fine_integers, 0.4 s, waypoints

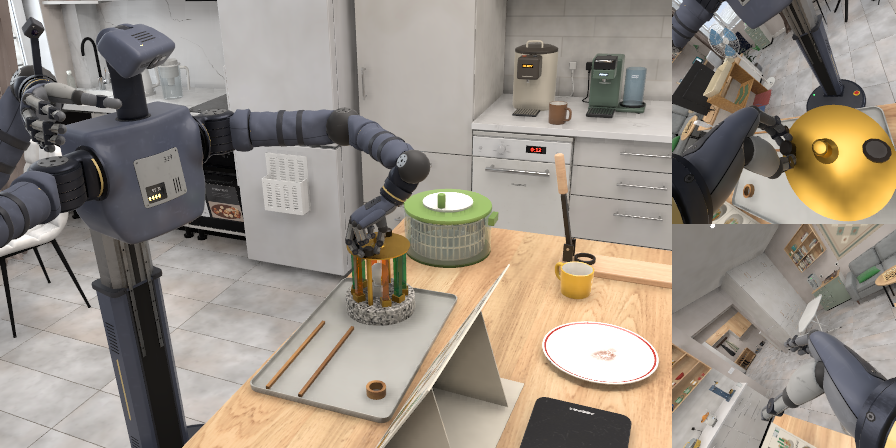R 517 -381 647, 95 29 -13, 30 -95 5, 96, tips 15 -12 123, 21 106 124, 4 106 125, -13 107 122, -28 104 102. L 545 224 190, 0 0 -100, 73 68 0, 20, tips 15 -28 125, 24 -63 125, 6 -64 126, -10 -43 56, -22 -41 51. Camera 1409 -892 866, -60 70 -40, 77 63 -6
51739,-38076,64674,-22133,-3872,-19501,9600,1494,-1203,12307,2112,10565,12424,395,10633,12532,-1255,10668,12163,-2816,10436,10223,54535,22378,18953,12536,28779,38,1993,1511,-2834,12453,2409,-6301,12531,584,-6352,12557,-991,-4331,5572,-2177,-4147,5107

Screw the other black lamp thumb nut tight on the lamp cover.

51701,-38076,64690,-22125,-3883,-19500,9600,1492,-1200,12307,2112,10562,12425,393,10631,12533,-1256,10666,12164,-2816,10434,10224,54530,22459,19545,1980,31342,36,3326,1494,-2269,12452,2412,-7057,12521,584,-7020,12539,-990,-4181,5972,-2077,-3947,5557
